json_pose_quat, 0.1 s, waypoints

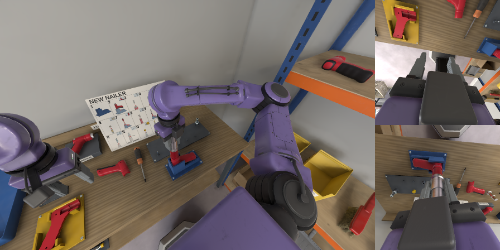R 385 -160 222, 0 0 -100, -20 98 0, 33. L 399 142 252, 2 1 -100, -6 -100 -1, 56. Base. Head -34 46. Camera 117 -46 622, 57 -39 -72, -57 -82 0
{"right": {"position": [0.385, -0.160, 0.222], "rotation": [0.000, -0.102, 0.995, 0.000], "gripper": 0.033}, "left": {"position": [0.399, 0.142, 0.252], "rotation": [0.005, -1.000, 0.028, -0.009], "gripper": 0.056}, "base": [0.000, 0.000, 0.000], "head": [-0.601, 0.803]}

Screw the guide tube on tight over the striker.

{"right": {"position": [0.385, -0.161, 0.222], "rotation": [0.001, -0.099, 0.995, 0.002], "gripper": 0.000}, "left": {"rotation": [0.002, -1.000, 0.028, -0.010]}, "base": [0.000, 0.000, -0.001], "head": [-0.588, 0.789]}
